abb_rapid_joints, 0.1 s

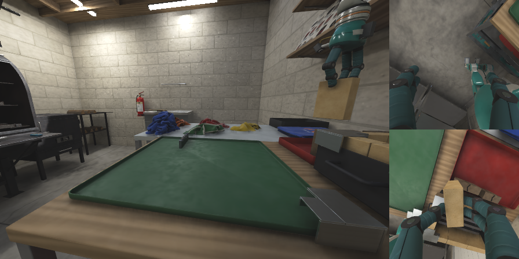R joints 114 115 -83 84 -76 104 -83, 367 -596 267, 1 0 -100, -20 -98 0, 25, tips 0 -21 145, 12 21 146, -12 22 146. L joints 112 114 -59 124 -55 108 -46, 301 364 303, 0 0 -100, 0 -100 0, 126, tips 0 75 145, 12 -74 147, -12 -74 147. Torso joints 435. Base. Head -26 12. Camera 188 -41 206, 88 -43 -20, -43 -90 0
T_ROB_R: MoveAbsJ [114.1,115.0,-83.0,84.2,-75.7,104.0,-83.0], vmax, fine, tool0;
T_ROB_R: g_MoveTo 25.3;
T_ROB_R: Set_thumb [0.0,-20.9,144.5];
T_ROB_R: Set_index [11.5,21.4,146.0];
T_ROB_R: Set_middle [-11.5,21.5,146.4];
T_ROB_L: MoveAbsJ [112.4,113.8,-59.1,124.5,-55.3,107.7,-45.8], vmax, fine, tool0;
T_ROB_L: g_MoveTo 126.1;
T_ROB_L: Set_thumb [0.0,75.1,145.4];
T_ROB_L: Set_index [11.5,-74.1,146.5];
T_ROB_L: Set_middle [-11.5,-74.1,146.5];
Set_torso [435.3];
Set_base [0.0,0.0,0.0];
Set_head [-25.7,11.5];

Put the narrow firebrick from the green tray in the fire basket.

T_ROB_R: MoveAbsJ [121.6,119.9,-88.8,85.8,-77.5,106.8,-86.0], vmax, fine, tool0;
T_ROB_R: g_MoveTo 10.7;
T_ROB_R: Set_thumb [0.0,10.8,127.7];
T_ROB_R: Set_index [11.5,-6.0,134.2];
T_ROB_R: Set_middle [-11.5,-7.3,133.4];
T_ROB_L: MoveAbsJ [112.1,113.8,-59.4,124.5,-55.5,107.5,-46.1], vmax, fine, tool0;
Set_torso [436.3];
Set_base [-0.1,-0.1,0.0];
Set_head [-25.6,11.5];
